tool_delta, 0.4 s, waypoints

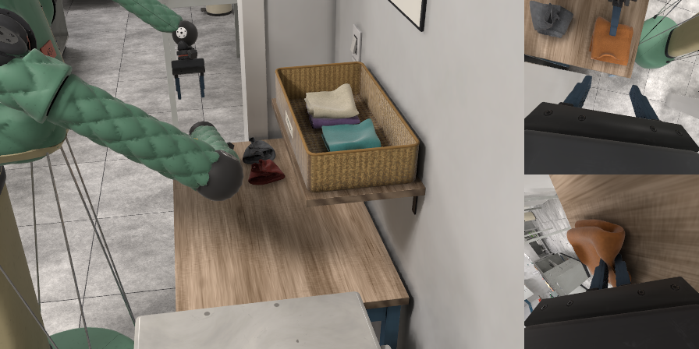R -235 1069 1877, -12 76 64, 13 65 -75, 13. L -274 911 2046, 6 91 -42, -99 0 -14, 68. Base. Camera 1871, -2 52 86, 100 3 0

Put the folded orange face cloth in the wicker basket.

R507433421489500500494 L500500500 B500500500
